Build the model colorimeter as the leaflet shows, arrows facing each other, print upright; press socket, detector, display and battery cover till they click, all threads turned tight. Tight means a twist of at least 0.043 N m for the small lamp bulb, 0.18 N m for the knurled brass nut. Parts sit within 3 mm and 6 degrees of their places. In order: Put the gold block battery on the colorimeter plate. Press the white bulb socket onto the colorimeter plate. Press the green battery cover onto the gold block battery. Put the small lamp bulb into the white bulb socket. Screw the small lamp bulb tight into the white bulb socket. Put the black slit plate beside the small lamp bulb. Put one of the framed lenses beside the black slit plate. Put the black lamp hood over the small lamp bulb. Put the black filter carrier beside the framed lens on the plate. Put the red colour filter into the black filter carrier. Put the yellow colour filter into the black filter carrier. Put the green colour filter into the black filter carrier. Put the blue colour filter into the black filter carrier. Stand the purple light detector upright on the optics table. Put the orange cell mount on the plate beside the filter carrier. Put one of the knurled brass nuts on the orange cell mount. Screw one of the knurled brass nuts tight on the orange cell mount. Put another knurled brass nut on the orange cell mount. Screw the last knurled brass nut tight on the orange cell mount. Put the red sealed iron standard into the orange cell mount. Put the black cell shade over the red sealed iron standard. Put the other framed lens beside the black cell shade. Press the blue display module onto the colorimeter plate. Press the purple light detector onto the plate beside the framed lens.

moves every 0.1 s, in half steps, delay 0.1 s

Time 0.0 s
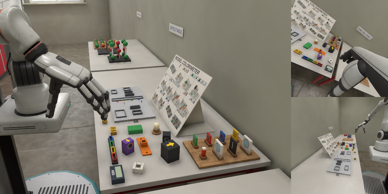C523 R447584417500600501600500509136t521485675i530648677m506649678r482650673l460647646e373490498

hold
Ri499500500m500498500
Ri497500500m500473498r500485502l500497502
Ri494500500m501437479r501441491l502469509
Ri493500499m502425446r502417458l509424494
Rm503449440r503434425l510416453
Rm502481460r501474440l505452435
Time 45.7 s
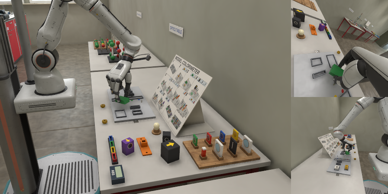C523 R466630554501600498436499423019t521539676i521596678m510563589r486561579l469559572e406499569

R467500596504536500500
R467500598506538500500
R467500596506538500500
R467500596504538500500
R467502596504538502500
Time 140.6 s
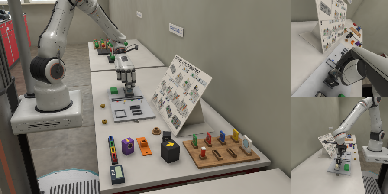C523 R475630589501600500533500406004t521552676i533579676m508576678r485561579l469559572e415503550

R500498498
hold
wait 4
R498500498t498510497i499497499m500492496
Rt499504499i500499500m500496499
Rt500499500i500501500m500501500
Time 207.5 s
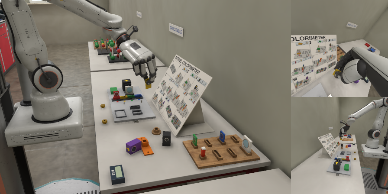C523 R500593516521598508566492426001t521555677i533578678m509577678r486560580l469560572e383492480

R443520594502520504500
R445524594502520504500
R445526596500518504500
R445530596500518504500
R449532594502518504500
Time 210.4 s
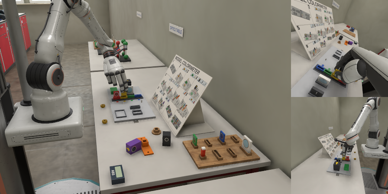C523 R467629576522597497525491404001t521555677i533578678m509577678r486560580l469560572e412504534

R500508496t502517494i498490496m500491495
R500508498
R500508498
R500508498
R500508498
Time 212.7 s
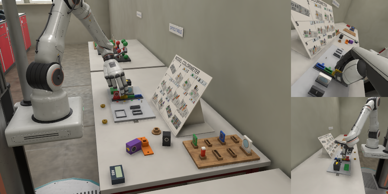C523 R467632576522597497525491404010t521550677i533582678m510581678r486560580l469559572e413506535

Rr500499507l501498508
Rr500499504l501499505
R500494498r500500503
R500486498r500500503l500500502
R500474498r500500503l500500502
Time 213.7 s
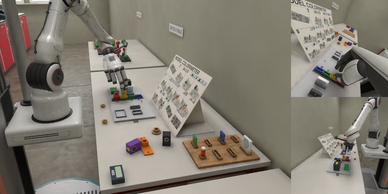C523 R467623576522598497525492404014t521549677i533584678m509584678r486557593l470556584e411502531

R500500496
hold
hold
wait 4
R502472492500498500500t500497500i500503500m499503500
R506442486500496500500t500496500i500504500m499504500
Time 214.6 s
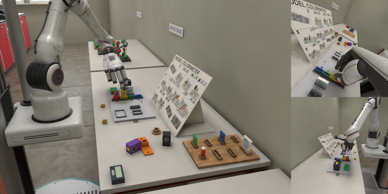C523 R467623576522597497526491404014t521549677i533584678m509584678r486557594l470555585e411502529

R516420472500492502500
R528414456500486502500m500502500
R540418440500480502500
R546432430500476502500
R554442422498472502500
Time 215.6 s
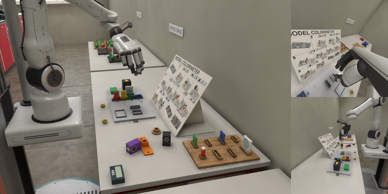C523 R489591543514599505563495422022t521545677i533588678m509588678r486557594l470555585e395490486

R563482406498468502500
R563488406496470502500
R563492406496468500500
R563496406496468500500
R563500408496470500500
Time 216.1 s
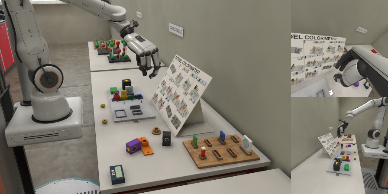C523 R504588522509599507582497443022t521545677i533588678m509588678r486557594l470555585e385491482

R561504412496470500500
R557506416496472500500
R552508422496474498500
R546510432496478498500
R542510436496480498500
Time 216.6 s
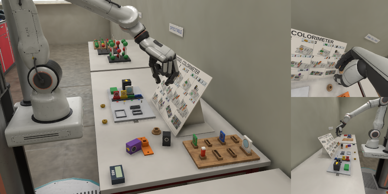C523 R520590498503600507595499470022t521545677i533588678m509588678r486557594l470555585e390490488

R540512440496482498500
R538516442496482498500
R536518446496482498500
R536520446498482500500
R536524444498482500500
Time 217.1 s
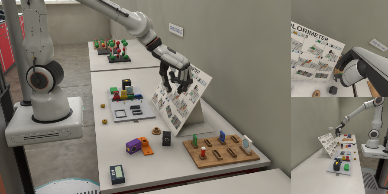C523 R531594483502600504599499488022t521545677i533588678m509588678r486557594l470555585e403490488

R536528444496482500500
R536534442496482500500
R538540440498480498500
R540554438498480498500
R540566440496480500500
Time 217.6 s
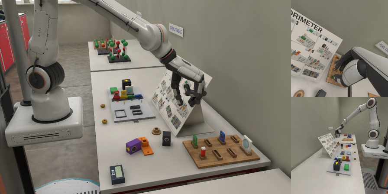C523 R540601469500600502600500505022t521545677i533588678m509588678r486557594l470555585e417493483

R532578452496482500500
R522582464498488498500
R512568480498494498500
R504548492
R500522500
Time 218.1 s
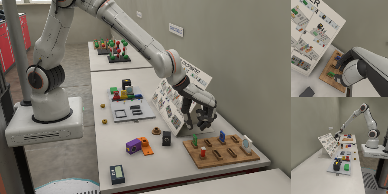C523 R548621457499600500598501519022t521545677i533588678m509588678r486557594l470555585e435500474

R498506502500500498500
R498498502
hold
hold
hold
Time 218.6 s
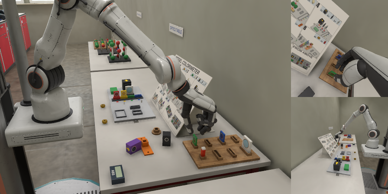C523 R548624457500600500598500519022t521545677i533588678m509588678r486557594l470555585e437501474

R498498502
R496498504
hold
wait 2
R500506502
R500516504
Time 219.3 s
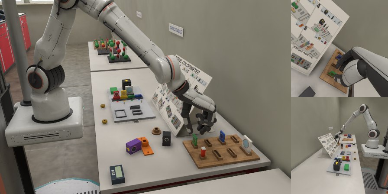C523 R548624458500600500598500519022t521545677i533588678m509588678r486557594l470555585e437501474

R500524506
R500526506
R500524504
R498520502t500504500i500497500m500497500
R498514500t500503500i500499500m500499500
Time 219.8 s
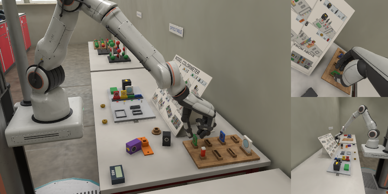C523 R549631459500600500598500519021t521545677i533587678m509588678r486557594l470555585e440503473

R498508500t501509498i500496499m500497499r500500498l501500498
Rt500501500i500499500m501500500r499500500l501500500
Rt500506498i500497499m500497499r500500499l500500499
Rt499498500i500499500m500499500r500500501l500500501
Rt500502500i500496500m500496500
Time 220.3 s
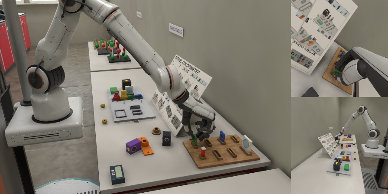C523 R549633459500600500598500519012t522552676i533584678m509585677r486557593l470555584e441504473

Rm500497501
Rt500502501i500496501m500496501
Rt500503500i500496500m500495500
Ri500495500m500494500
Rt500499500i500498500m500494500
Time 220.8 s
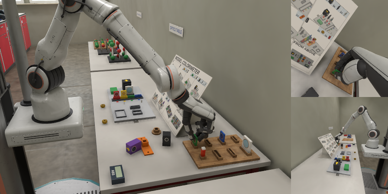C523 R549633459500600500598500519004t521553677i534578678m509579678r486557594l470555584e441504473

Rt500506498i499497498m500498498r500500499l500500499
Rt501514496i499495498m499497497r500500496l501501497
Rt502520493i499493497m499495496l501501496
Rt502517494r500500496l501501496
Ri498491497m500492497r500500496l501501496
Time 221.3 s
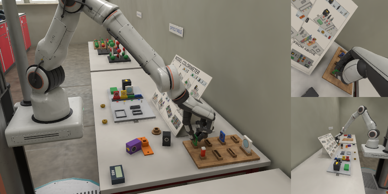C523 R549633459500600500598500519001t521555676i534577678m509578678r486557590l470556581e441504473

Rr500501496
R498494500m499492496r500501496l500501497
R498490500r500501496l500501497
R498482500
R498474500r499501497l500501497
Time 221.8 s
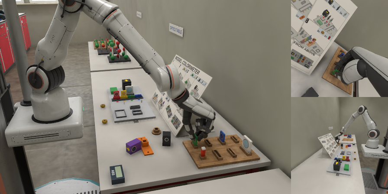C523 R548632459500600500598500519001t522555676i534577678m508577677r486558583l470558575e440503473

R498472500
R498476500m500493497r499502498l500501498
R498484500
hold
Rr500502499
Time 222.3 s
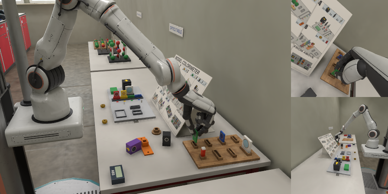C523 R548626459500600500598500519001t521555676i534577678m509578678r485560580l469559573e438502474

hold
hold
R494470504
R488442508500502500500
R472418518498508500500
R456416530500514500500
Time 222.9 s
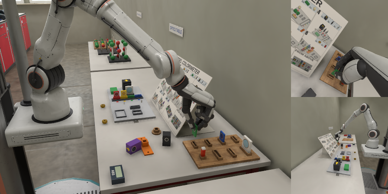C523 R546616460500600500599500517001t521555676i534577678m509578678r486561580l469559572e430498477

R446420540500520500500
R438432546500522500500
R440448546500522500500
R444460544500520502500
R450470542500520502500
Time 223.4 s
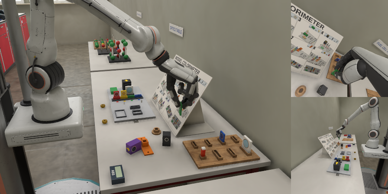C523 R532601471502600500600498499001t521555676i534577678m509578678r486561580l469559572e410491485

R452474542500518502500
R454478542502518502500
R456480542502518502500
R456482546500518502500
R454484548500518502500
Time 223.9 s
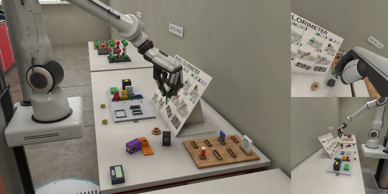C523 R518594483502600500598498479001t521555676i534577678m509578678r486561580l469559572e389491489

R452486554500520502500
R450488560500524502500
R446488570500528500500
R442488578500530500500
R439494586500532502500
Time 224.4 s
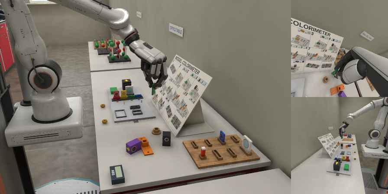C523 R506591497503600499591497459001t521555676i534577678m509578678r486561580l469559572e378492485

R441498592502534502500
R445502596502534502500
R447506598500534504500
R453512600500534504500
R457516604502534504500
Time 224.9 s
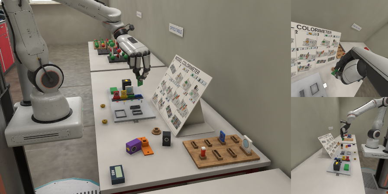C523 R490591524505600498571494430001t521555676i534577678m509578678r486561580l469559572e388491481

R459522604502534504500
R463526604502532504500
R469532602502532504500
R473536600502532504500
R477544600502530502500
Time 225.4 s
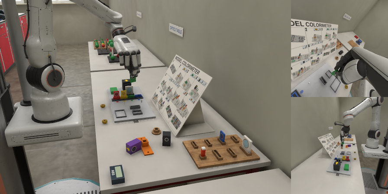C523 R482596549505600496548494412001t521555676i534577678m509578678r486561580l469559572e403491498

R481552596502528502500
R483562590502526502500
R488570580502524502500
R492578564502518502500t502516495i498490496
R494582546504512502500
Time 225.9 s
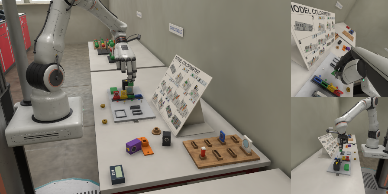C523 R478612573504600494525493403001t521555676i534577678m509578678r486561580l469559572e417501525

R496568526504506502500
R496548510
R498526502
hold
hold
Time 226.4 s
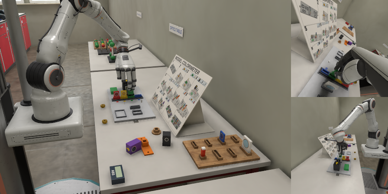C523 R477626578503600495521494402001t521555676i534576678m509578678r486561580l469559572e422508536

hold
hold
R498498498500502500500
hold
R500500496
hold
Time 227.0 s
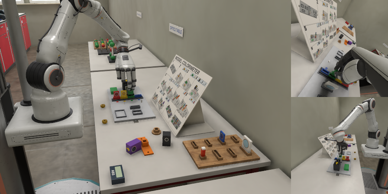C523 R477625578503600495520494402001t521555676i534576678m509578678r486561580l469559572e422508536

hold
hold
R498500500
R498504500
R498506500498502500500
R500508498
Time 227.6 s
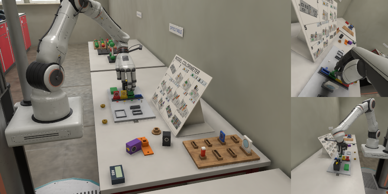C523 R477627578503600494519494402001t521555676i534576678m509578678r486561580l469559572e422509537

R500508498500502502500
R500508498
R500508498500500500500
R498508498
R498508498
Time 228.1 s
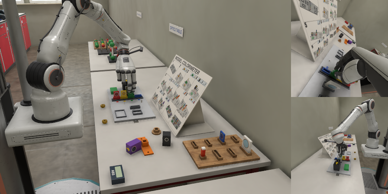C523 R477629578502600494519494402001t521555676i534576678m509578678r486561580l469559572e423510538

R498508498
R498510498
R498510496
R500508496
R500498498
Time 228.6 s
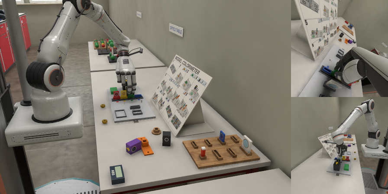C523 R477631578502600494519494402001t521555676i534576678m509578678r486561580l469559572e424511539

R498498498
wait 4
Rt503515495i498492497m499493497
Rt501507498i499496499m500497499
Rt500499500i500501500m500501500
hold
Rt500498500i500502500m500502500
Rt500498500i500502500m500502500
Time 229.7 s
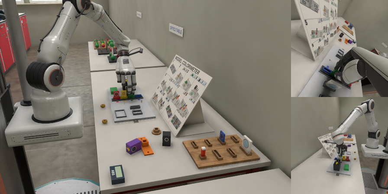C523 R477631578502600494519494402004t521553676i534578678m509579678r486561580l469559572e424511539

Rt500497500i500504500m500504500
Rt500497500
Ri500503500r500500504l500500503
Ri500502500m500501500r500500506l500499505
Rr500498506l502495506
